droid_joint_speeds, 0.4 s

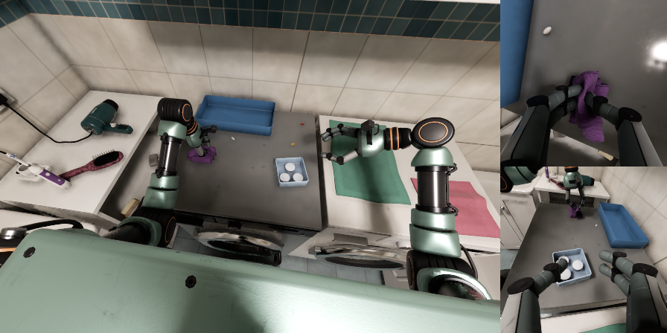R joints 19 27 103 84 -92 22, 517 -172 1034, 17 83 -53, 98 -8 19, 46, tips 0 -32 145, 12 30 147, -12 30 147. L joints 20 8 103 14 -109 18, 542 253 909, 22 -9 -97, -95 -25 -19, 3, tips 0 9 143, 12 -11 145, -12 -13 146. Torso joints 735. Base. Head 9 57. Camera 122 10 1482, 53 8 -84, 15 -99 0

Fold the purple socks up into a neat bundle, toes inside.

[0.00, 0.00, 0.00, 0.00, 0.00, 0.00, 0.63, 0.000, 0.000, 0.000, 0.000, 0.000, 0.000, 0.000, 0.000, 0.000, -0.03, -0.06, -0.02, -0.14, 0.16, -0.05, 1.00, 0.000, 0.070, 0.030, 0.000, -0.063, 0.021, 0.000, -0.059, 0.018, 0.000, 0.000, 0.000, 0.000, 0.00, 0.00]
